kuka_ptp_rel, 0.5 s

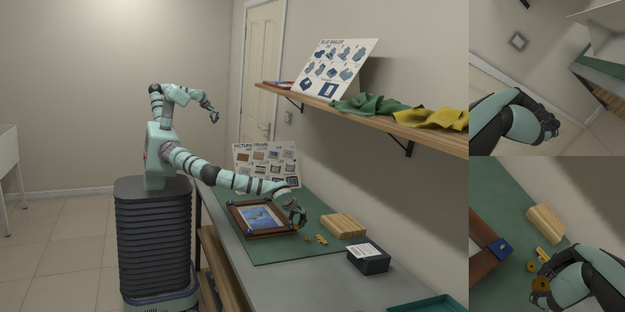R joints 52 87 -52 51 133 -58 -16, 532 -648 932, 0 0 -100, 100 0 0, 20, tips 12 22 105, 20 54 106, 6 54 106. L joints 36 140 -18 120 139 -53 35, 411 361 1155, 1 0 -100, -100 3 -1, 0, tips 12 -36 104, 20 -41 105, 6 -43 105. Torso joints 219. Base. Camera -103 -1666 1635, 30 90 -33, 95 -30 5

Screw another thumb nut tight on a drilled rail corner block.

R: PTP_REL {A1 -1.10, A2 1.27, A3 0.28, A4 1.61, A5 0.66, A6 0.80, A7 -0.10}
R: GRIP(4.9)
R: SET_thumb({thumb_x 0.8, thumb_y 3.3, thumb_z -0.4})
R: SET_index({index_x 0.8, index_y -0.6, index_z -0.1})
R: SET_middle({middle_x 0.6, middle_y -1.9, middle_z -0.2})
L: PTP_REL {A1 2.14, A2 0.69, A3 -1.56, A4 0.99, A5 0.42, A6 0.02, A7 -0.25}
SET_base({forward -11.5, left -0.5, turn_left -0.01})
